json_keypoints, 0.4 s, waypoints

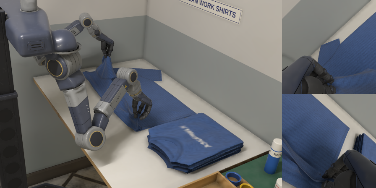R 435 -185 867, -16 0 -99, 99 0 -16, 0, tips 15 36 125, 21 50 126, 3 52 127, -13 47 122, -27 49 110. L 516 294 966, 1 0 -100, -99 12 -1, 0, tips 14 -39 125, 21 -53 126, 2 -48 125, -13 -47 121, -28 -49 109. Base. Camera -302 -1289 1692, 49 73 -47, 85 -53 7
{"right": {"points": [453.7, -185.3, 985.2, 424.6, -185.3, 868.4, 444.5, -185.2, 865.2], "thumb": [14.6, 36.2, 125.3], "index": [21.4, 50.3, 125.7], "middle": [3.0, 52.2, 127.5], "ring": [-12.6, 47.4, 121.8], "little": [-27.2, 49.2, 109.7]}, "left": {"points": [514.8, 294.5, 1085.9, 505.8, 295.5, 965.8, 525.6, 293.0, 966.0], "thumb": [14.4, -39.4, 125.3], "index": [21.3, -53.3, 126.5], "middle": [2.0, -47.9, 125.5], "ring": [-12.5, -47.2, 121.4], "little": [-27.7, -48.7, 109.5]}, "base": [0.0, 0.0, 0.000]}

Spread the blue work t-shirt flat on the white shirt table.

{"right": {"points": [415.7, -184.4, 986.4, 396.8, -184.6, 867.5, 416.7, -184.3, 866.0], "thumb": [20.3, 79.4, 102.2], "index": [18.0, 26.7, 113.8], "middle": [4.9, 36.3, 119.2], "ring": [-12.6, 47.8, 121.8], "little": [-27.1, 49.2, 109.7]}, "left": {"points": [463.3, 303.6, 1105.9, 452.7, 304.3, 985.9, 472.7, 303.1, 985.8], "thumb": [20.3, -80.8, 101.9], "index": [18.9, -28.8, 114.7], "middle": [5.6, -36.6, 119.2], "ring": [-12.5, -48.4, 121.6], "little": [-27.3, -49.1, 109.4]}, "base": [0.2, 0.0, 0.000]}
